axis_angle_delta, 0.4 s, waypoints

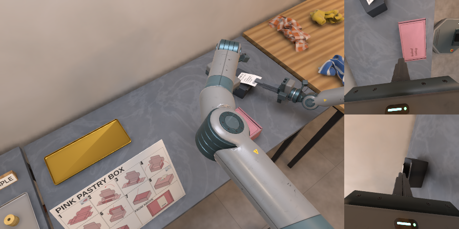R 844 -217 107, 90 40 -17, -15 -7 -99, 0. L 758 99 249, 0 0 -100, -99 -15 0, 0. Base. Camera 296 528 1057, 50 -24 -83, -46 -89 -2

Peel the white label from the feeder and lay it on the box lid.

right position: -1.6 0.5 2.6; rotation: -0.02 0.65 0.76 0.2; gripper: 0.0
left position: 0.0 0.0 0.0
base: 0.0 0.0 0.0
